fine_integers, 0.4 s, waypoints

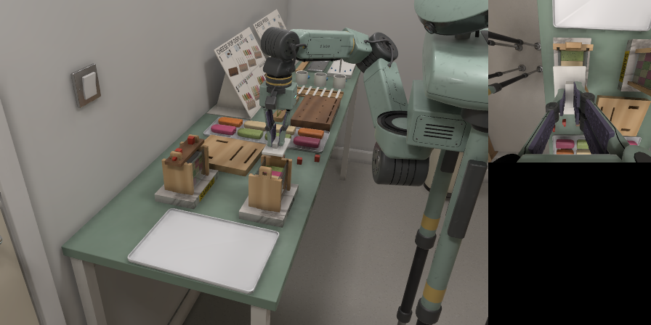R 533 -20 195, 0 -1 -100, 100 1 0, 13. Base. Camera 287 972 694, 28 -83 -49, -95 -32 0
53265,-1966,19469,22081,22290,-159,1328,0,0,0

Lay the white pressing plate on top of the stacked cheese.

53885,662,18454,22239,22201,-62,801,-2,-17,-1
